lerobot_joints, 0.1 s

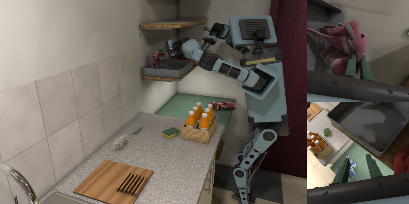R joints 133 38 -77 105 106 -74 23, 440 -59 1356, 41 53 -74, 79 -61 0, 39. L joints 129 30 -96 81 -133 58 -23, 711 176 1367, 96 1 -28, 28 0 96, 10. Torso joints 492. Base. Camera 1 1819 1659, 39 -85 -36, -91 -41 -2
{"right_j1.pos": 133.2, "right_j2.pos": 38.0, "right_j3.pos": -76.5, "right_j4.pos": 105.0, "right_j5.pos": 106.3, "right_j6.pos": -73.5, "right_j7.pos": 23.1, "right_grip.pos": 35, "left_j1.pos": 129.1, "left_j2.pos": 29.7, "left_j3.pos": -96.3, "left_j4.pos": 80.6, "left_j5.pos": -132.8, "left_j6.pos": 58.0, "left_j7.pos": -23.3, "left_grip.pos": 9, "t1.pos": 492.5, "forward.pos": 0.0, "left.pos": 0.0, "turn_left.pos": 0.0}

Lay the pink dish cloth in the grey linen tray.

{"right_j1.pos": 133.2, "right_j2.pos": 38.0, "right_j3.pos": -76.5, "right_j4.pos": 105.1, "right_j5.pos": 106.3, "right_j6.pos": -73.5, "right_j7.pos": 23.1, "right_grip.pos": 35, "left_j1.pos": 128.8, "left_j2.pos": 30.8, "left_j3.pos": -96.4, "left_j4.pos": 83.0, "left_j5.pos": -133.8, "left_j6.pos": 58.8, "left_j7.pos": -21.9, "left_grip.pos": 5, "t1.pos": 492.5, "forward.pos": 0.1, "left.pos": 0.0, "turn_left.pos": 0.0}
